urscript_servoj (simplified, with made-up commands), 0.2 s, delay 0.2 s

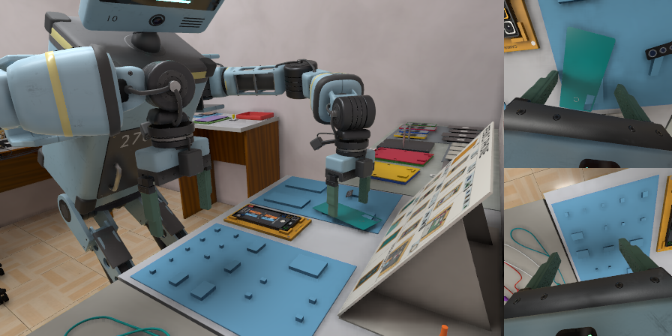R joints 130 52 -92 116 95 -90 65, 468 -229 865, 0 0 -100, 0 100 0, 100. L joints 125 17 -104 66 -83 79 -151, 629 118 781, 0 0 -100, 32 95 0, 97. Torso joints 310. Base. Camera 855 -558 1098, -56 77 -31, 82 58 -5
right: servoj([2.2649, 0.9006, -1.6142, 2.0296, 1.6543, -1.5767, 1.1279])
right: rq_move(24)
left: servoj([2.1830, 0.2985, -1.8082, 1.1551, -1.4511, 1.3799, -2.6287])
left: rq_move(31)
set_torso([0.310])
set_base([0.000, 0.000, 0.0000])

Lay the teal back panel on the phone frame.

left: servoj([2.1647, 0.2979, -1.8126, 1.1541, -1.4658, 1.3558, -2.6263])
